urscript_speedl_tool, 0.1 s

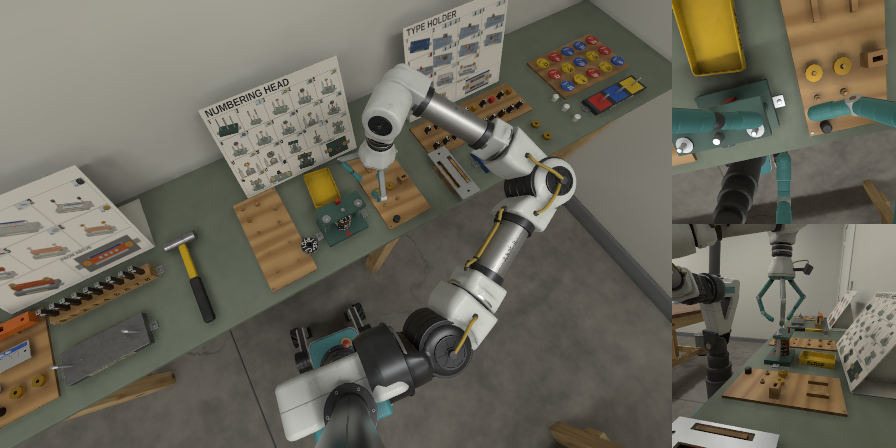R 92 718 390, 0 100 0, 96 0 -26, 49, tips 0 -29 169, 29 16 180, -27 15 175. Camera 869, 0 93 36, 100 0 0

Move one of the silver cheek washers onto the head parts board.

speedl(in_tool([-0.043, -0.011, 0.001, 0.00, 0.00, 0.72]), a=5)
rq_move(208)
set_thumb([0.000, 0.012, -0.002])
set_index([-0.029, -0.018, -0.001])
set_middle([0.031, -0.016, -0.003])
